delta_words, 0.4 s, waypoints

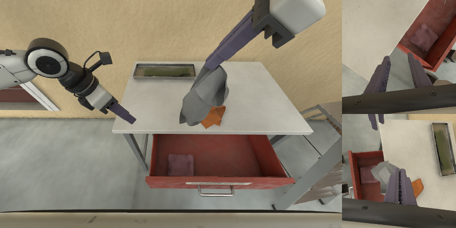R 94 161 276, -38 86 33, 30 -22 93, 3. L -155 378 285, 34 93 14, 67 -14 -72, 41. Base. Head 0 52. Camera 1328, 0 79 62, 100 0 0

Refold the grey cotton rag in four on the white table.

R left 53 up 16 away 93 tipaway 12 ccw 10 tipright 8 open 3 L right 14 up 17 away 17 tipaway 8 cw 8 tipright 6 B500500500 E500501
